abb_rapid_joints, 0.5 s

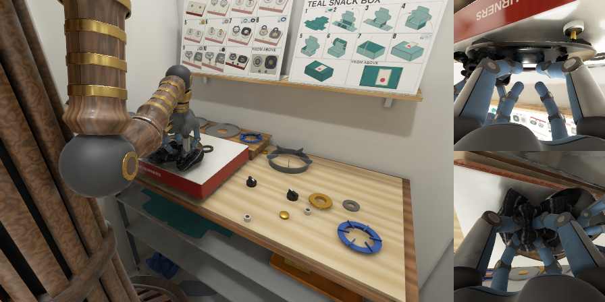R joints 2 -27 -2 131 7 -94 -33, 370 -203 957, 16 13 -98, 82 53 21, 16, tips 0 -21 176, 18 -2 175, -3 15 174, -21 -4 177. L joints 0 -30 -21 118 25 -48 -92, 418 -84 968, 50 -61 -61, 28 78 -56, 40, tips 0 30 178, 30 0 179, 0 -30 179, -29 0 179. Torso joints 615. Base. Camera -374 -473 1362, 88 11 -47, 12 -99 -1
T_ROB_R: MoveAbsJ [2.5,-27.1,-1.9,130.7,6.6,-94.2,-33.0], vmax, fine, tool0;
T_ROB_R: g_MoveTo 16.3;
T_ROB_R: Set_thumb [0.0,-21.0,176.2];
T_ROB_R: Set_index [18.4,-1.8,174.9];
T_ROB_R: Set_middle [-3.4,14.9,174.1];
T_ROB_R: Set_ring [-21.4,-4.2,177.1];
T_ROB_L: MoveAbsJ [0.4,-30.2,-21.0,117.7,25.0,-47.6,-92.0], vmax, fine, tool0;
T_ROB_L: g_MoveTo 40.1;
T_ROB_L: Set_thumb [0.0,30.1,178.0];
T_ROB_L: Set_index [29.5,-0.2,178.7];
T_ROB_L: Set_middle [-0.1,-29.6,178.9];
T_ROB_L: Set_ring [-29.4,-0.2,179.0];
Set_torso [615.3];
Set_base [0.0,0.0,0.0];

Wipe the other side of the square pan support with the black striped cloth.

T_ROB_R: MoveAbsJ [2.2,-28.4,-2.3,130.9,6.4,-93.3,-32.4], vmax, fine, tool0;
T_ROB_R: g_MoveTo 1.5;
T_ROB_R: Set_thumb [0.0,10.8,152.9];
T_ROB_R: Set_index [-24.7,0.4,137.1];
T_ROB_R: Set_middle [0.4,-27.0,136.0];
T_ROB_R: Set_ring [26.3,-0.1,135.7];
T_ROB_L: MoveAbsJ [0.4,-30.1,-21.0,117.0,24.9,-47.4,-92.0], vmax, fine, tool0;
T_ROB_L: g_MoveTo 51.3;
T_ROB_L: Set_thumb [0.0,42.0,183.1];
T_ROB_L: Set_index [39.3,2.7,182.6];
T_ROB_L: Set_middle [-0.1,-29.4,179.1];
T_ROB_L: Set_ring [-29.8,-0.2,179.1];
Set_torso [614.4];
Set_base [-0.1,0.0,0.0];
